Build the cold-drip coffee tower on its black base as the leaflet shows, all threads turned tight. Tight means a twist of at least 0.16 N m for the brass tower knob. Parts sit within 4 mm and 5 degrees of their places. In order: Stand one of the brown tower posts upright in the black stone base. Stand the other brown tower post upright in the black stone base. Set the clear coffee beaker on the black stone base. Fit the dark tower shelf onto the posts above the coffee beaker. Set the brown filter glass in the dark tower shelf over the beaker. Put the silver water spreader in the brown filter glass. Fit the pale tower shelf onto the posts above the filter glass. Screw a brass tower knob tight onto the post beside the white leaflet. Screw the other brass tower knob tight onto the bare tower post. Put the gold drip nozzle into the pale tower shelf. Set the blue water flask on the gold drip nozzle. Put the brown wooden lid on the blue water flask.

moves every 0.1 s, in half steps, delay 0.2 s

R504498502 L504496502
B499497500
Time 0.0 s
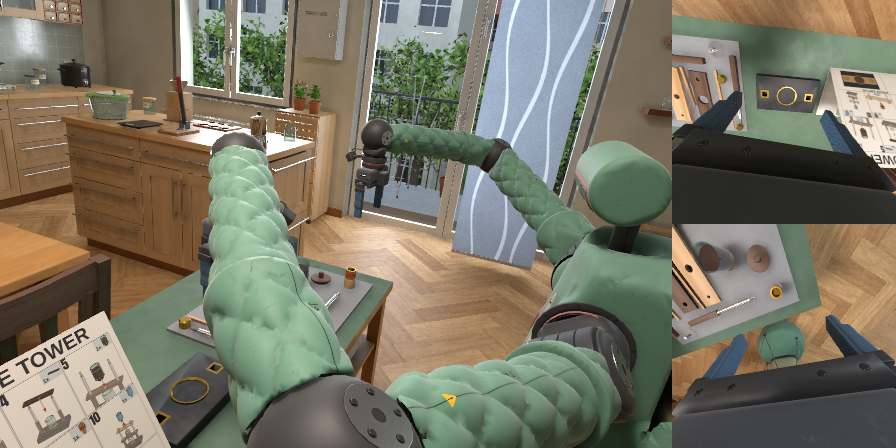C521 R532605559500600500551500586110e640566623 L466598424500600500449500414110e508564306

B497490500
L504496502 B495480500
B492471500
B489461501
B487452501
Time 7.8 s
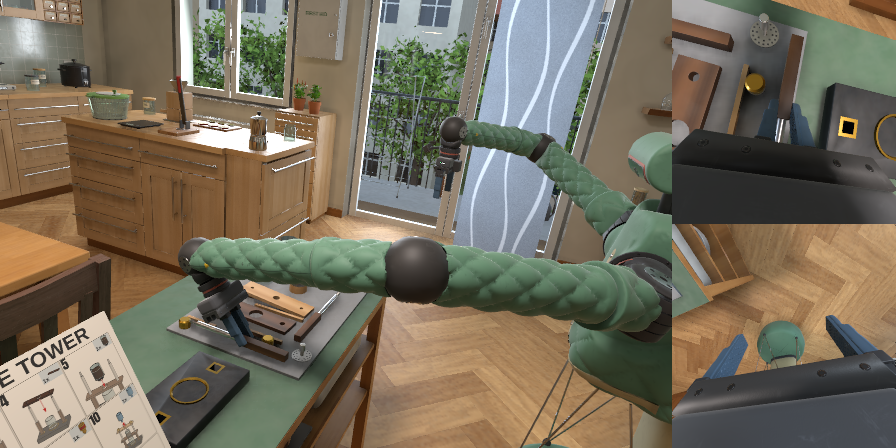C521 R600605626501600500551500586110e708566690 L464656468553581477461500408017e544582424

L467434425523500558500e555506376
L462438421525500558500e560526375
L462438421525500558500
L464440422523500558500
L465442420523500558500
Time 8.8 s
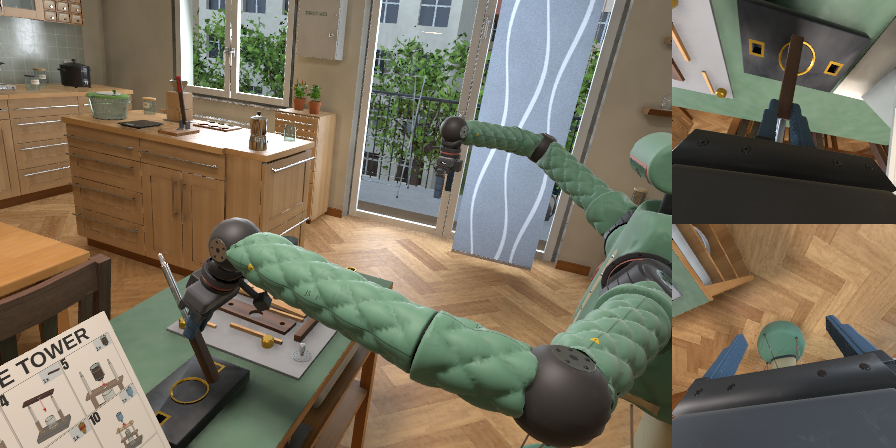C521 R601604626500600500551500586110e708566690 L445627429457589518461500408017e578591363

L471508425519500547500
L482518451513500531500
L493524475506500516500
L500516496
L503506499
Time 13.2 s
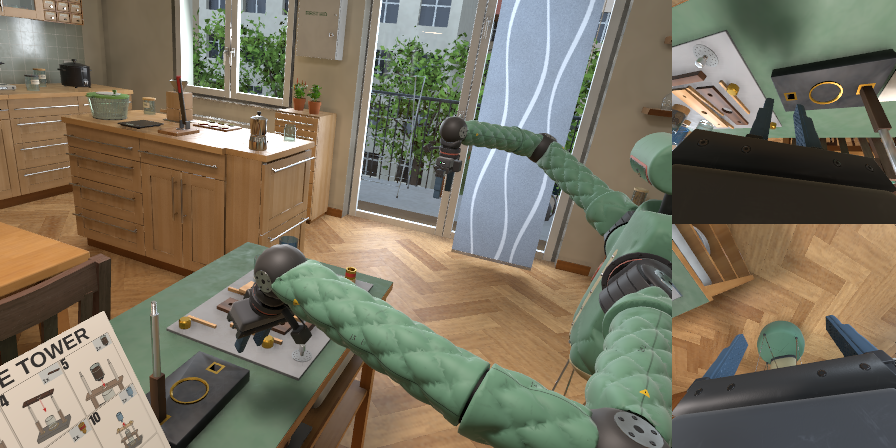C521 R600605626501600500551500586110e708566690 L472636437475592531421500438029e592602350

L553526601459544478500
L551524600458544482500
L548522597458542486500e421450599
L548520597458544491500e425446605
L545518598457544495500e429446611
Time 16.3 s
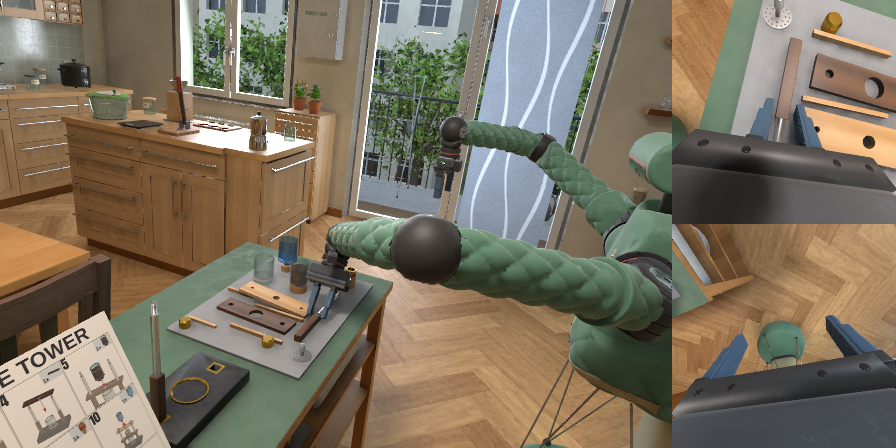C521 R601605626501600500551500586110e708566690 L502661506476579443408500539029e547572423

hold
L502498501500500500471
hold
hold
hold
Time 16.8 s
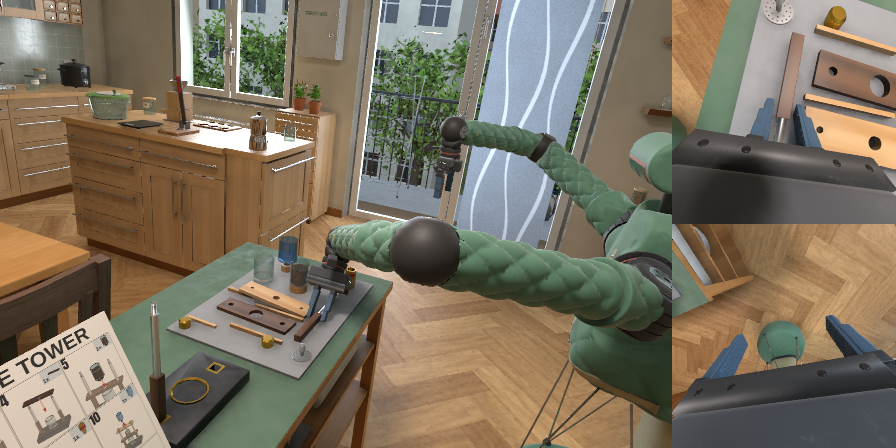C521 R601605626500600500551500586110e708566690 L502663506476579443408500539019e546573423

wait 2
L503472499503498499500
L501446498508492497500
L494426484522478494500e514488467
L485422470534462491500
L473424456543454490500
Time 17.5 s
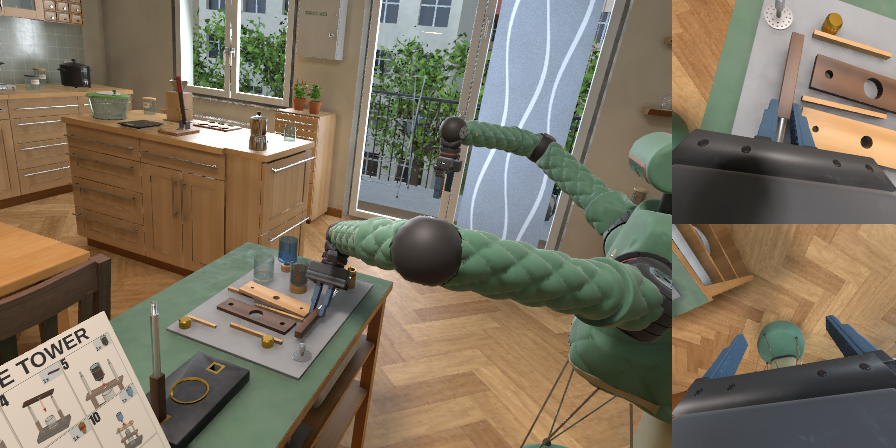C521 R600605626501600500551500586110e708566690 L502658506478580445407500537017e547572421

L467436451546454494500
L464440448546454498500
L461440449548454501500e534526421
L457442447548452505500e538526421
L455450446548454510500e542528422
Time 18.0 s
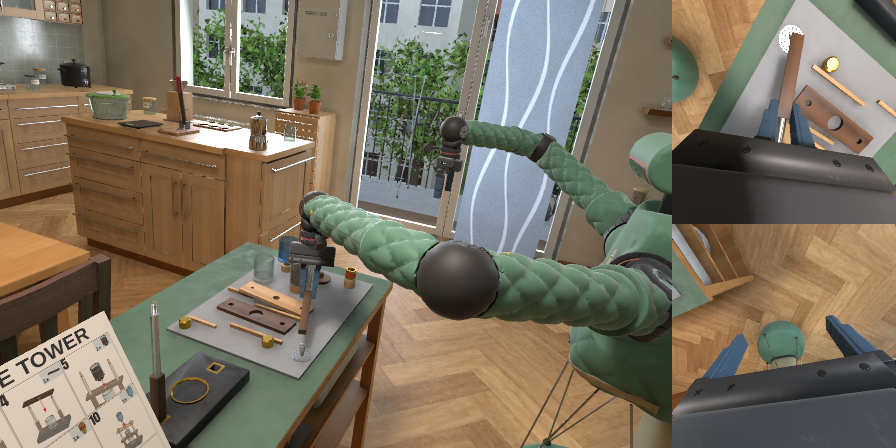C521 R601604626500600500551500586110e708566690 L495641496500597474400499500017e555575399

L451458442546454515500
L446466438544452519500
L442476436541454522500
L440482431540454524500
L437486428538454529500
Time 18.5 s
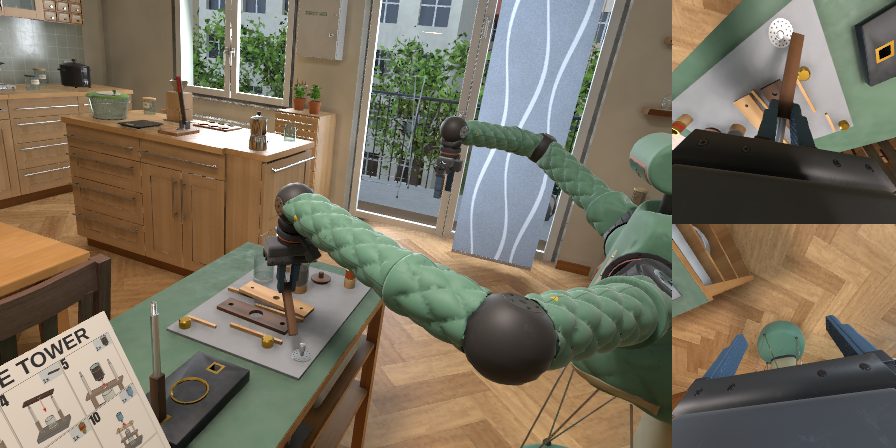C521 R601604626500600500551500586110e708566690 L482629481492599515409500458017e568583376

L438490426536454533500e551542441
L436490425533454536500e547536450
L436492421530452537500e545534456
L439500424525456539500
L445510429521460537500
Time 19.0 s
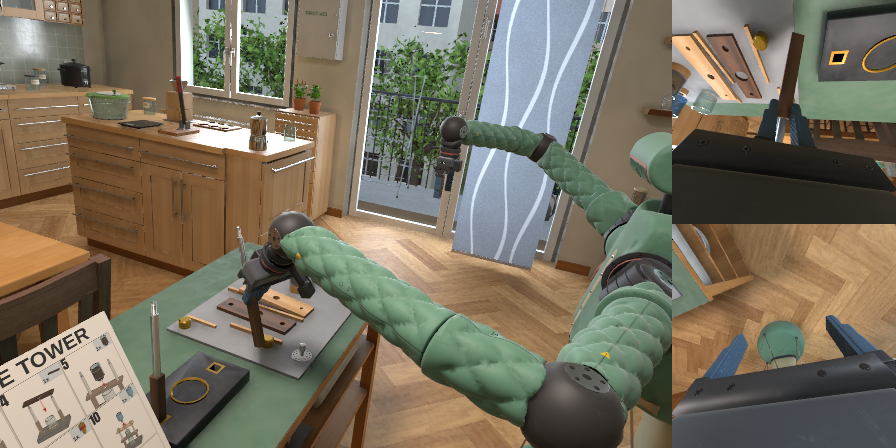C521 R601604626500600500551500586110e708566690 L465627462457583536435500424017e583595358

L462520451512472527500
L480524474506484516500
L494516493
hold
L504496502499500502500
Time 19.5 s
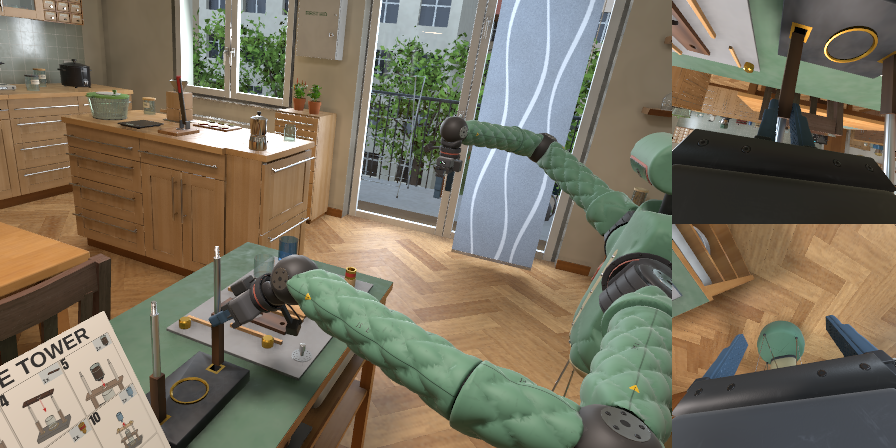C521 R601604626500600500551500586110e708566690 L452631447428562531460500408017e591602351

hold
hold
hold
hold
hold
L502494501
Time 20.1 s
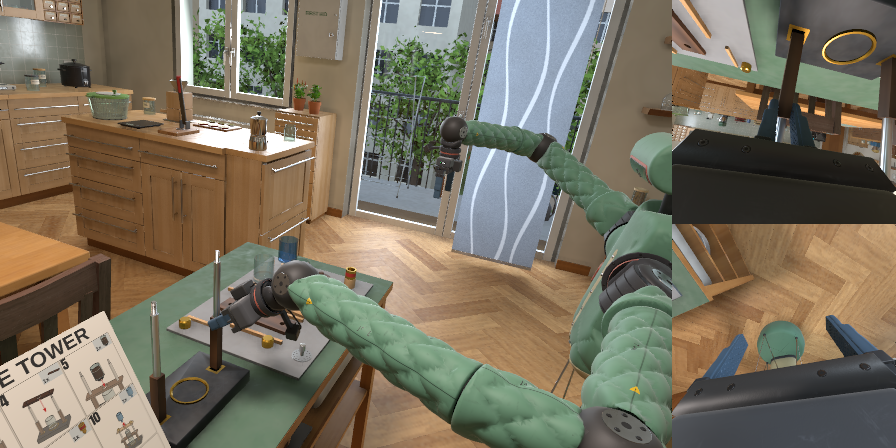C521 R601605626501600500551500586110e708566690 L452632446427562531461500408017e591603351

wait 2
L504494502
hold
L504500502
L502508501
L502516501
L502520501501500498500
L502522501
L504522502
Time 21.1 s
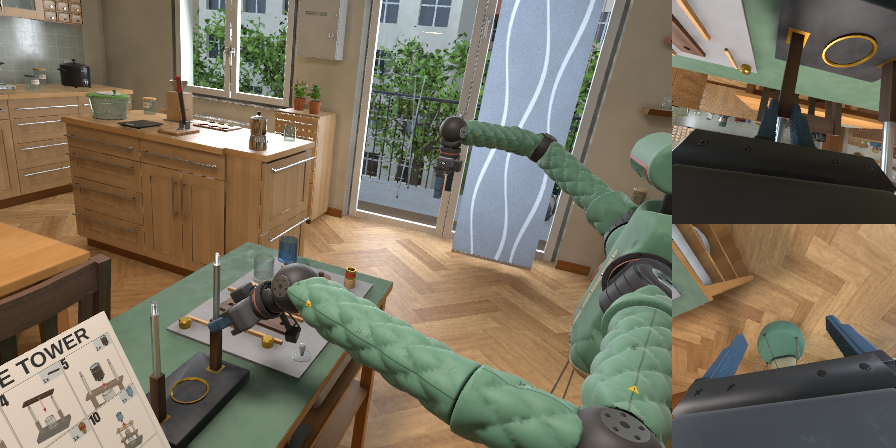C521 R601604626500600500551500586110e708566690 L452634447428562531461500408017e591603351

L504516502
hold
hold
L504496502500500500515
hold
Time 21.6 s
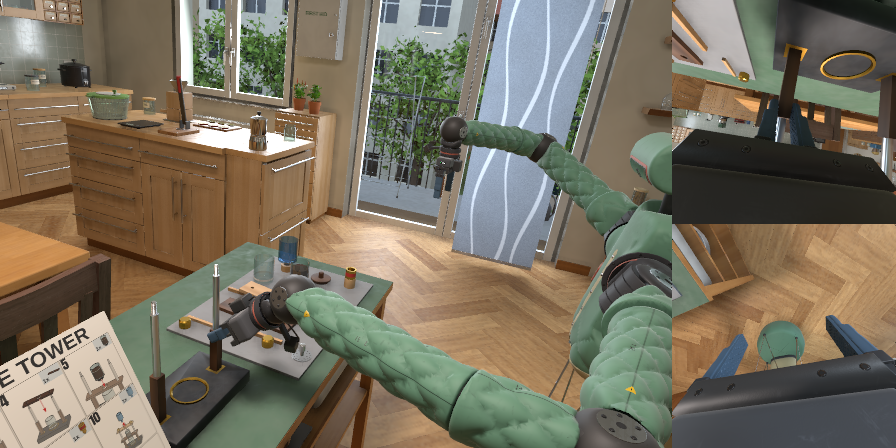C521 R601604626500600500551500586110e708566690 L452639447428562531461500408017e591603351

hold
hold
hold
hold
L523484497
L545472497499500497500
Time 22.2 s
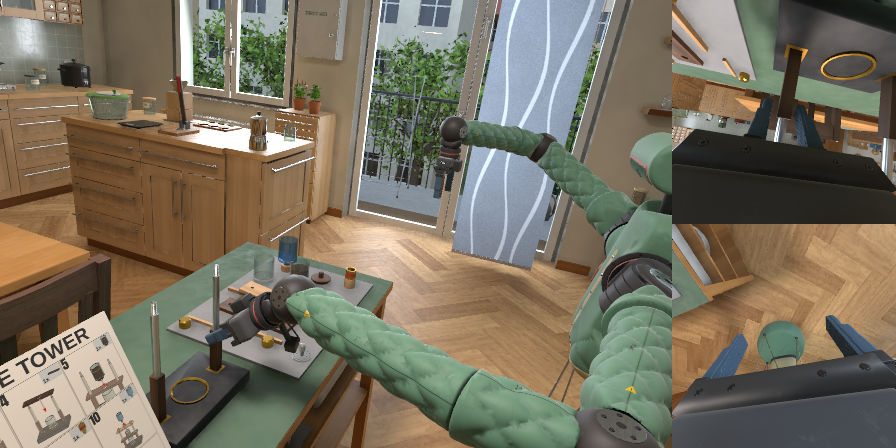C521 R601605626501600500551500586110e708566690 L452639447428562531461500408032e591603351

L563468520495504491500
L571472558494510484500
L560484589491514481500
L545494604488514477540e439458550
L534500610488514477540
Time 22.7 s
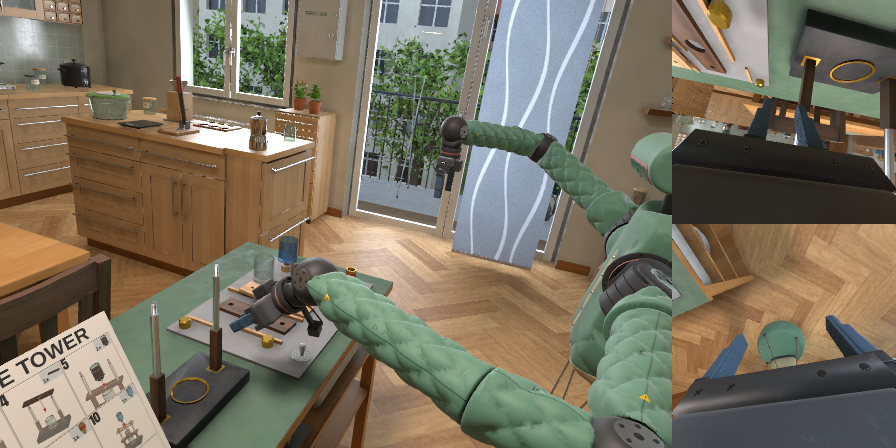C521 R601604626500600500551500586110e708566690 L465633454434568532457500410032e594604349

L531496611488516477540
L527502609488516477540
L519502608487514479519e422446586
L509502611485514479500
L500500608484514480500
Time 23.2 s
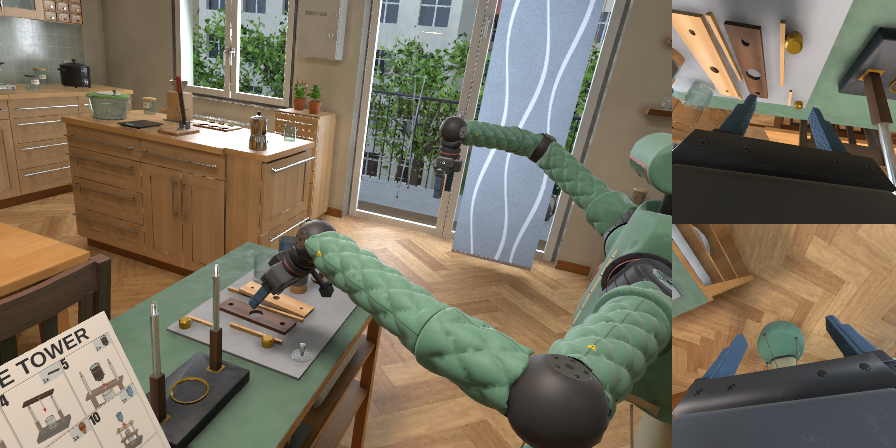C521 R600604626501600500551500586110e708566690 L472635482453583531445500416076e578594363

L492504612484516480500
L485504607484514480500e424458627
L482504608484514480500e427462636
L481500605484514482500e433470641
L483502606484514482500e437482647
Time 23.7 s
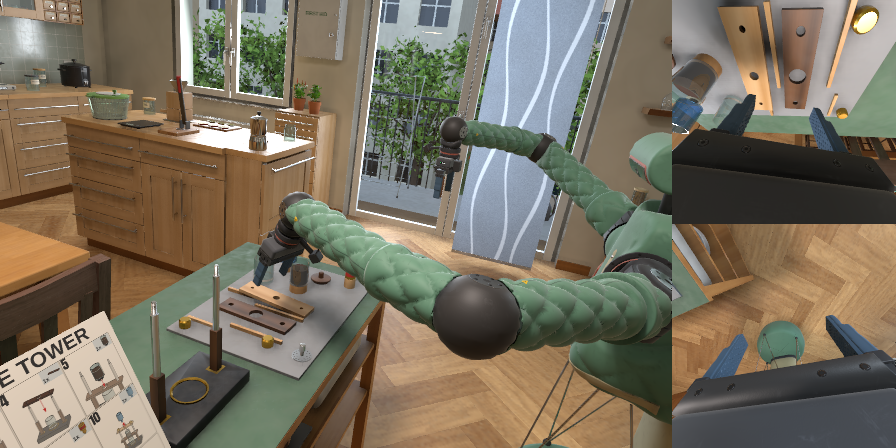C521 R600605626501600500551500586110e708566690 L470637510473593523435500424076e559581389

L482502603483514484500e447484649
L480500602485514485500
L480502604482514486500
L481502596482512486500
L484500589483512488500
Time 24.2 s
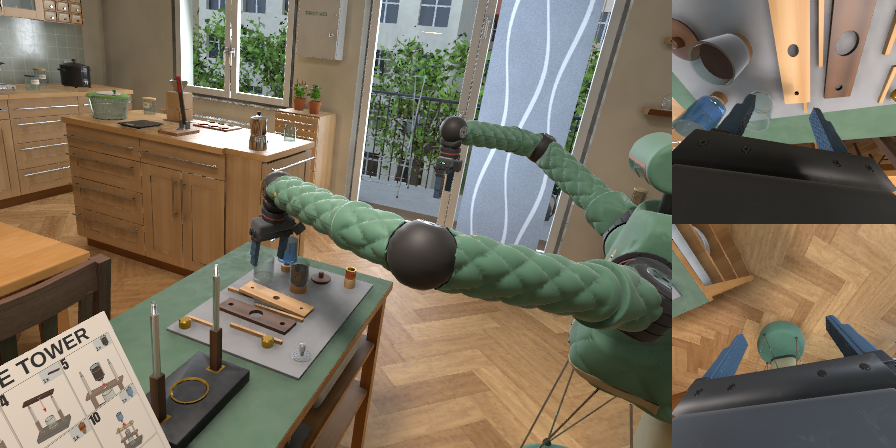C521 R601605626501600500551500586110e708566690 L465638537491599511426501433076e546575424

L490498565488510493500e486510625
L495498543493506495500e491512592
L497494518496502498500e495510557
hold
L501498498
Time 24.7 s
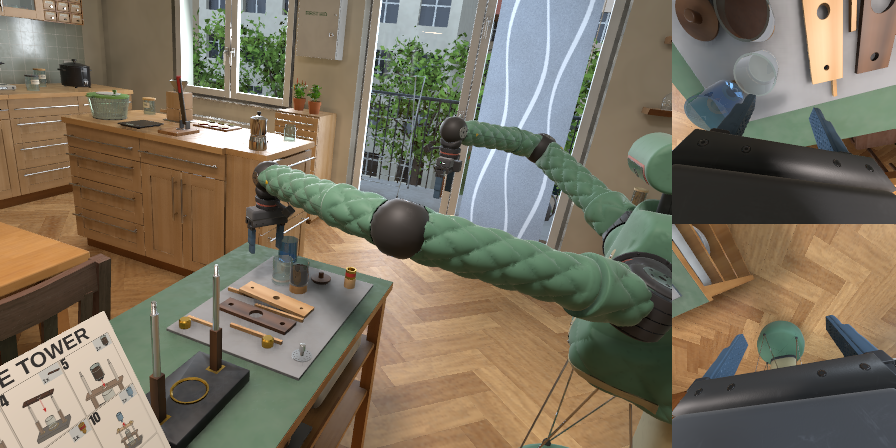C521 R601605626500600500551500586110e708566690 L461639555500600500420500440076e541575454

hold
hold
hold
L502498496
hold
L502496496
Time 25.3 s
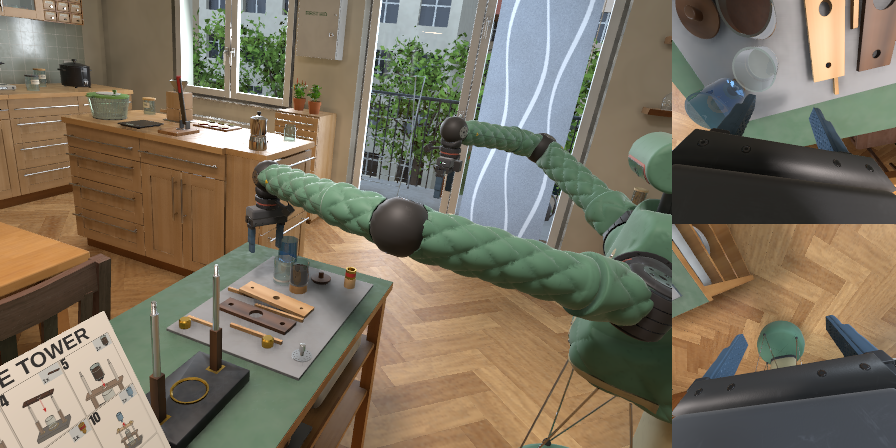C521 R601605626500600500551500586110e708566690 L461639556500600500420500440076e541575456

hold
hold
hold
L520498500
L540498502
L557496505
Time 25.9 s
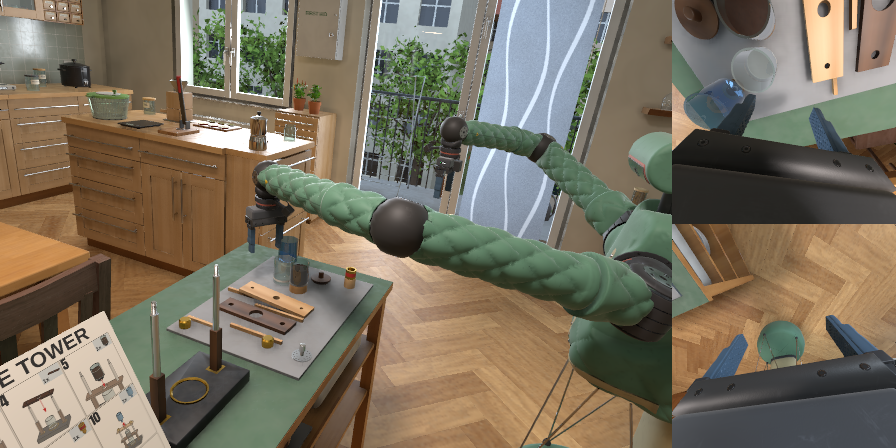C521 R601605626500600500551500586110e708566690 L461639555500600500420500440076e541575456

L561494504e502496490
L552496505
L537498505
L519498502
hold
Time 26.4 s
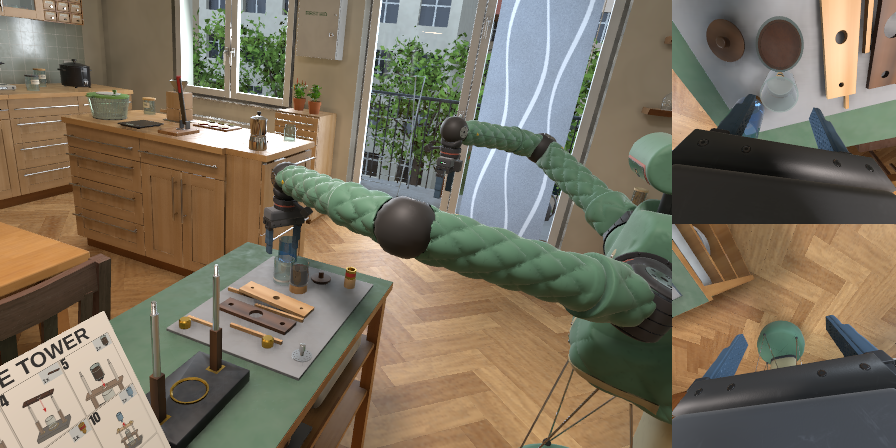C521 R601604626500600500551500586110e708566690 L474639557499600500420499440076e542572449

hold
L503496499
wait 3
L502496501
hold
hold
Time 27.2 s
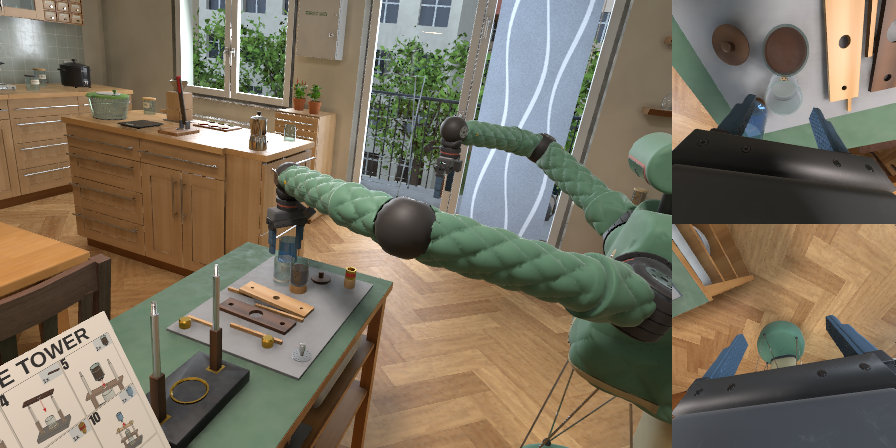C521 R601605626500600500551500586110e708566690 L475639557500600500420500440076e542572448

hold
L503516499
L503536499
L503548499
L501546498e491528520
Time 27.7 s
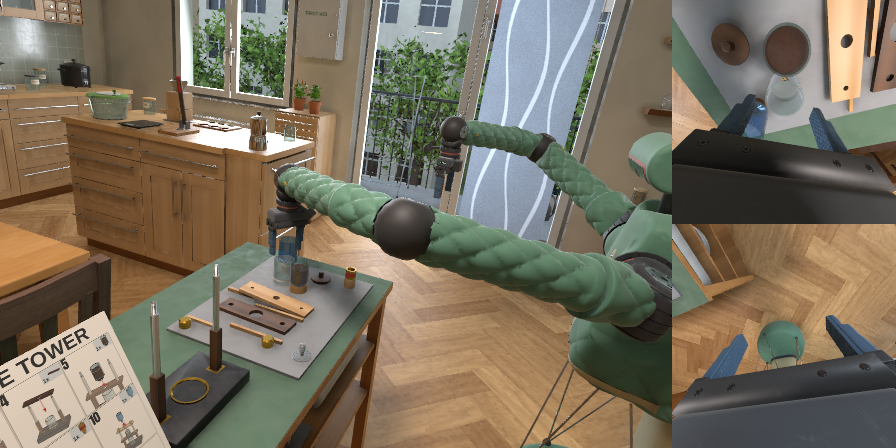C521 R601604626500600500551500586110e708566690 L476641557500600500420500440076e542573449

L503540499e493522521
L503530499
L503518499
hold
hold
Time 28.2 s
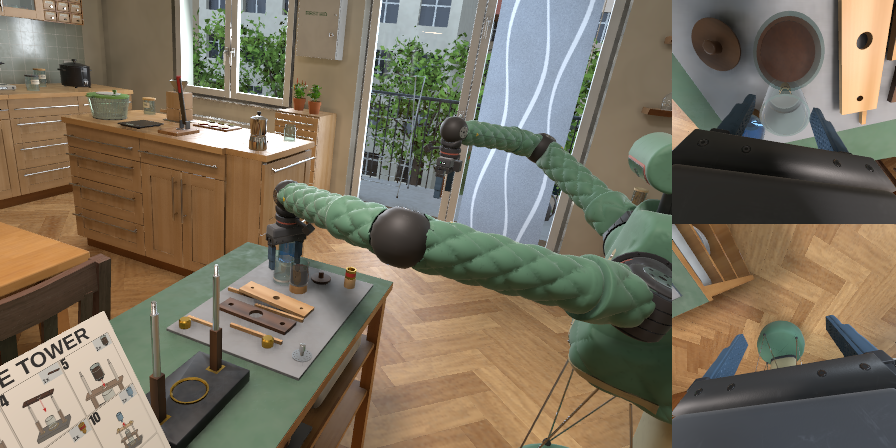C521 R601605626500600500551500586110e708566690 L476652557500600500420500440076e541577449

L503496499500500500471
hold
hold
hold
hold
L501498498
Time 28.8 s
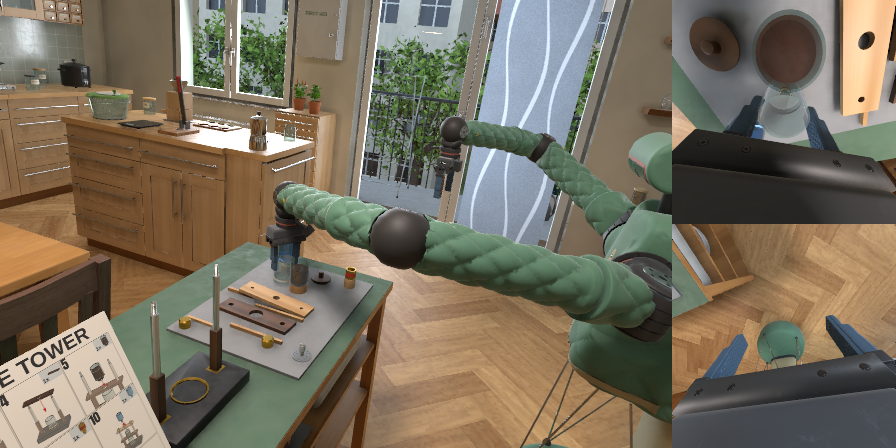C521 R601605626500600500551500586110e708566690 L476653557500600500420500440059e541578449

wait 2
L503472499
L503444499
L502412501e506472518
L503392499e507464520
L502378501e510460524
L501378498e510464524
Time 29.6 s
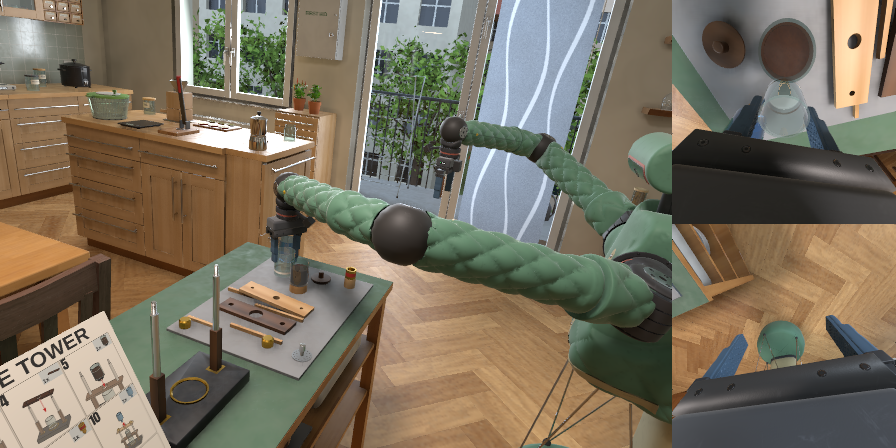C521 R601605626501600500551500586110e708566690 L475644557500600500420500440059e542574449

L501384492e510464522
L504390480e511466511
L504410450e510476481
L507440418e509490449
L506480394e508506425
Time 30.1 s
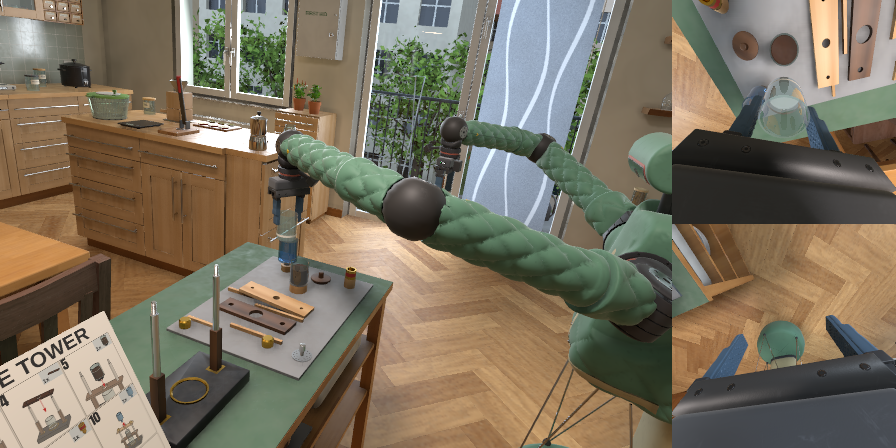C521 R601605626500600500551500586110e708566690 L476614555500600500420500440059e545562448

L508512390e508520419
L508528390e509528417
L508530390e510532420
L509528391e515532419
L509528391e518530423
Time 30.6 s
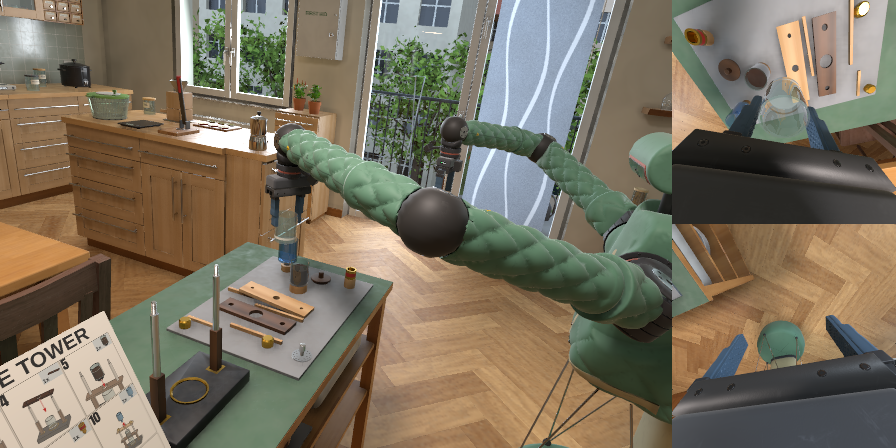C521 R601605626500600500551500586110e708566690 L477610531500600500420500440059e549562426

L509526391e521530424
L509528391e522534427
L509528391e525532430
L509528393
L509526393
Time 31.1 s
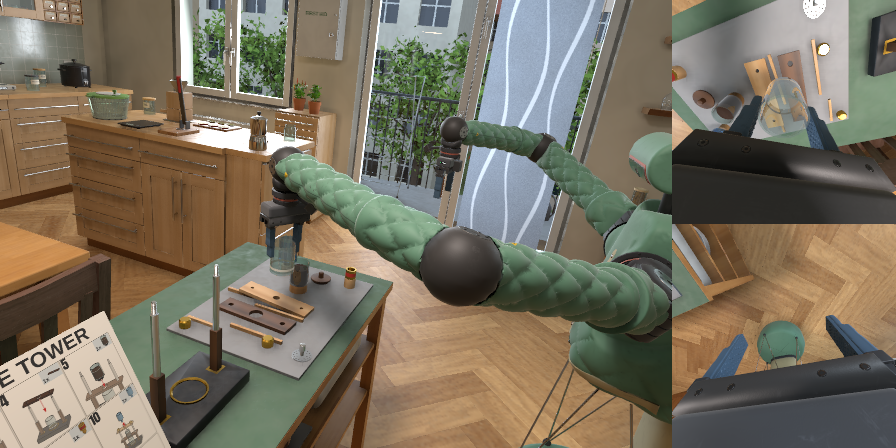C521 R601604626500600500551500586110e708566690 L479619502500600500420500440059e556570401

L509526393
L503524390e531534442
L495520389e531530448
L484512389e527526457
L478510388e524524464
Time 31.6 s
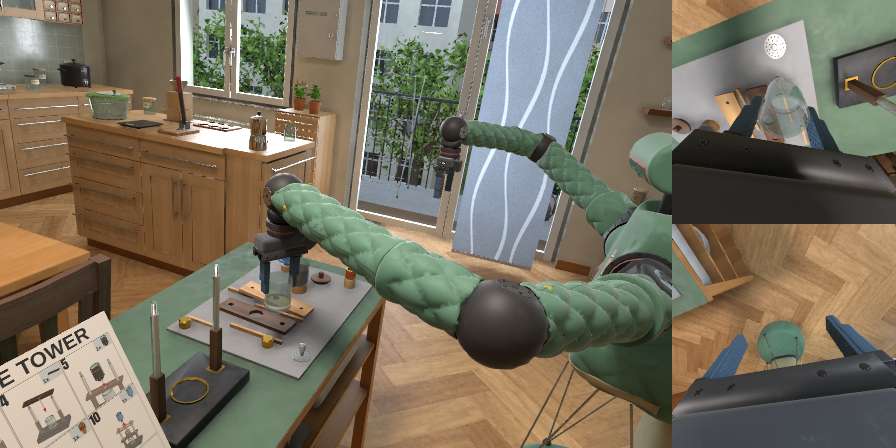C521 R601604626500600500551500586110e708566690 L480627473500600500420500440059e566580380

L469504393e516516477
L463498393
L459494398
L454496398
L441496408e487498514
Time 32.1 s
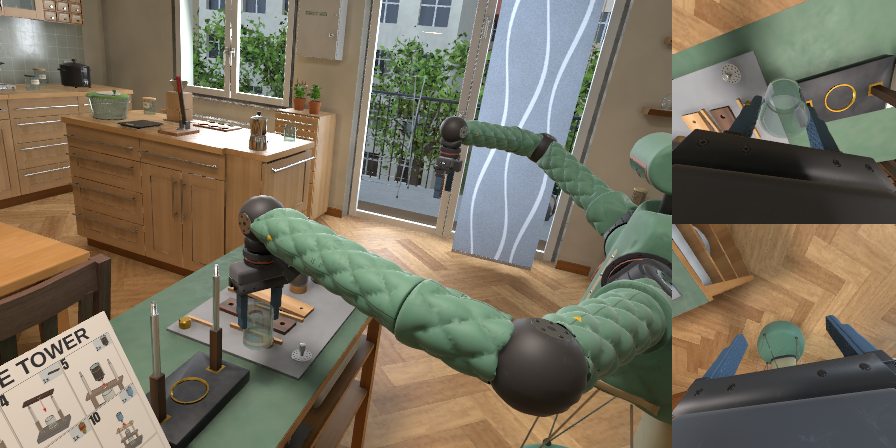C521 R601604626500600500551500586110e708566690 L472630445500600500420500440059e574586369

L428500424e473486534
L417508469e449478563
L414518507e436478584
L433536524
L459552520
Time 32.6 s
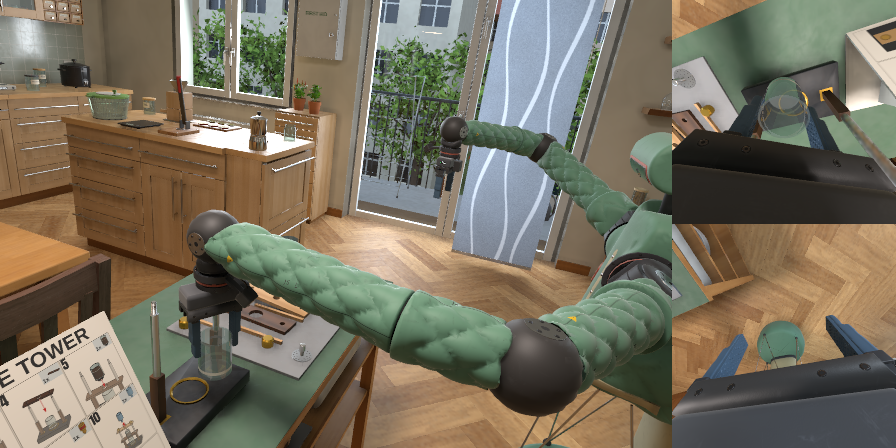C521 R601604626500600500551500586110e708566690 L455631424501600501420501440059e571585372

L483552510
L498536506
L504518502
hold
L503496503
